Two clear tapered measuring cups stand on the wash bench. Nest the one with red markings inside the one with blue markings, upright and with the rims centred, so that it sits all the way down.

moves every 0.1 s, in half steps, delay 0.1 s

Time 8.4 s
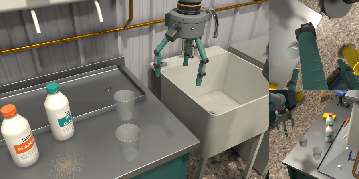C534 R533608419498600497599503513128e587513408

hold
R495504498501502502500
R488512497501502506500
R475524494500506513500
R463536489501510521500
R453544485503512530500
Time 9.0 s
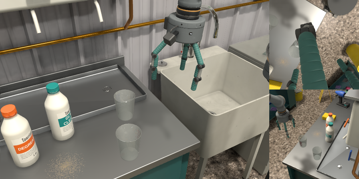C534 R529612418491600497599510510128e587513407

R445548482505514533500
R442548481503514534500
R442548481503514534500
R443548483504514536500
R446548484504514536500
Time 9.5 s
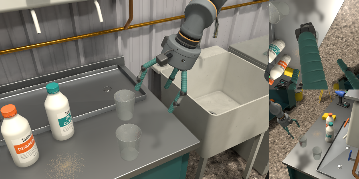C534 R514625413462592503592538498128e583514403

R447548488503516534500
R446548490503514534500
R447550486503512534500
R448552485501512535500
R455552489501512530500
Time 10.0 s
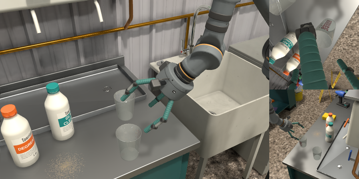C534 R499638410436576513575565488128e563523403

R462548496502508523500
R471540500502504514500
R483528502501502506500
R491516500
hold
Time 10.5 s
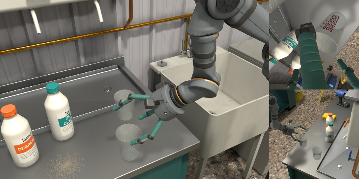C534 R491649409427566517564575485128e545541396

hold
hold
R496508500
R490516503
R484526503
R480534505
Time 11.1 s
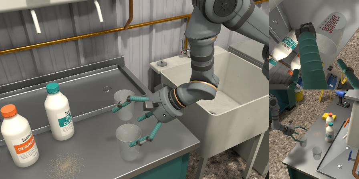C534 R490651409427566517564575485128e543544396

R482532504
R484526503
R487516502
R492508502
R496504502
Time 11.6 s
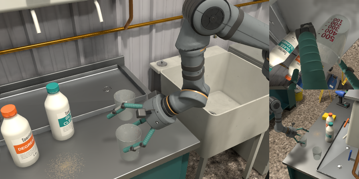C534 R485658410427566517564575485128e538551397

hold
hold
R500500500500500500470
hold
hold
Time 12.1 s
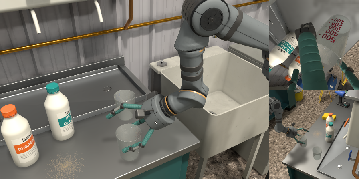C534 R485659410427566517564575485127e538552398

hold
hold
hold
hold
hold
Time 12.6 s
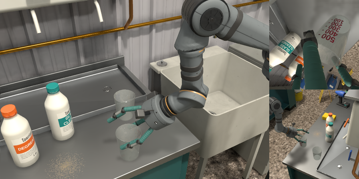C534 R485659410427566517564575485100e538552398

R500486500
R500470500
R500446504
R498424510
R498410523
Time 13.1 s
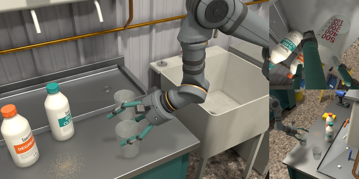C534 R485652410427566517564575485099e542545398

R496406538
R493410554
R494422570
R492438584501502502500
R489454596
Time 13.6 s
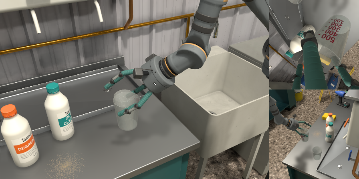C534 R484629422427566517564575485099e560526409

R489470601
R490482605
R490494605
R491504597
R493512581
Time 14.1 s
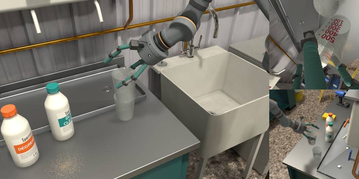C534 R481621449427565518564576485099e567524428

R495516563
R497514539503500501500
R499512521
R499506507
hold
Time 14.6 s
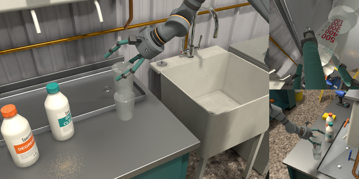C534 R479625464426565519563576486099e566529439

hold
hold
R500510500
R499526498497500499500
R499544498
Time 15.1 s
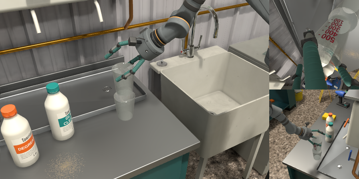C534 R480627465426565519563576485099e565530439

R500556500
R500556500
R500552500
R502544499
R502538499
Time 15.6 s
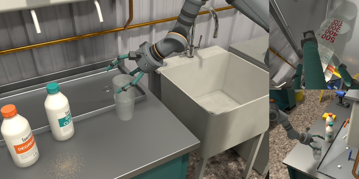C534 R479641465427566518564576485099e558539442

R500530500
R500522500
R500514500
R500508500
R500506500
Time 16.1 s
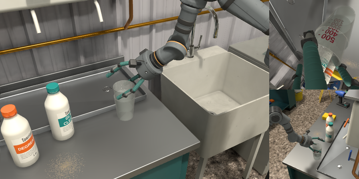C534 R479647465426565518563576485099e554544444

hold
hold
R500500500
R500500500
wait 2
R500500500500500500528
hold
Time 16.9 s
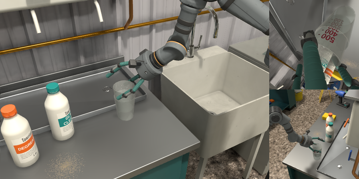C534 R479647464427565518564576485100e554544444

hold
hold
hold
hold
R500496500
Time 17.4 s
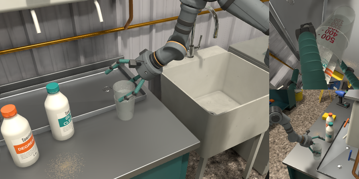C534 R479647464427565518564576485128e554544444

R506488499
R513472498
R516448497
R517426494
R515412495
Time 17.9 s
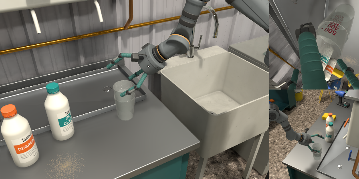C534 R482639464427565518564576485128e558539443

R513414496
R508428498
R504444500
R502464499
R500480500
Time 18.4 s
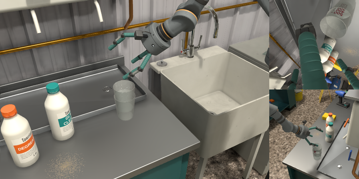C534 R485619463427565518564576485128e572525438

hold
R498498501
hold
hold
hold
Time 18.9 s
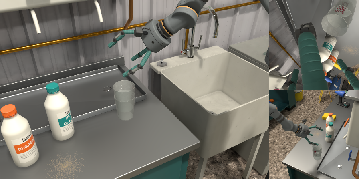C534 R485618463427566518564576485128e574524437

hold
hold
hold
hold
hold
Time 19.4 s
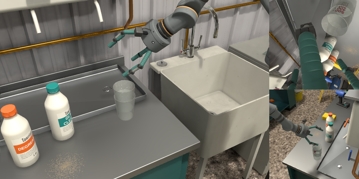C534 R485618463427565518564576485128e574524437

done
